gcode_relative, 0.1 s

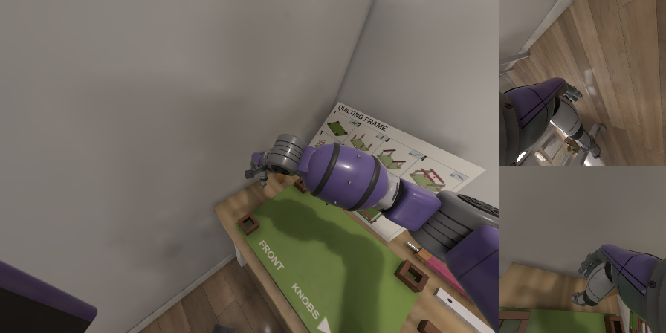R 505 65 893, 0 0 -100, 87 50 0, 42, tips 15 18 125, 24 75 125, 6 75 126, -10 40 66. L -196 247 483, -65 -65 -40, 31 -70 64, 96, tips 15 12 123, 21 -106 124, 4 -106 125, -13 -107 122. Base. Head 13 47. Camera 159 18 1327, 66 15 -73, 22 -97 0

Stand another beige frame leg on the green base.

T1 G91 G1 X1.1 Y-0.9 Z6.6 A0.0 B0.0 C1.3 S42.1
